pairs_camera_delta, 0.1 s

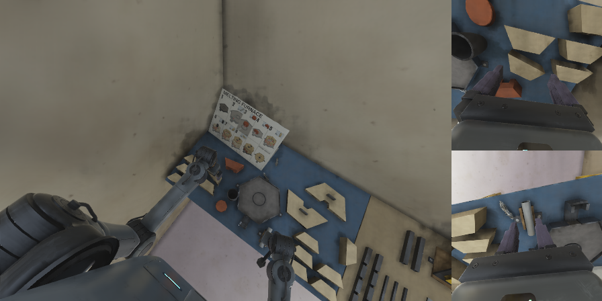R 193 416 782, 0 42 91, -82 -52 24, 36. L -76 108 874, 0 41 91, -82 -52 24, 94. Base. Camera 972, 0 -41 -91

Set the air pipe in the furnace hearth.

R: position x=-2 y=+3 z=+11 | L: position x=+0 y=+0 z=+0 | base forward=+0 left=+0 turn_left=+0.0
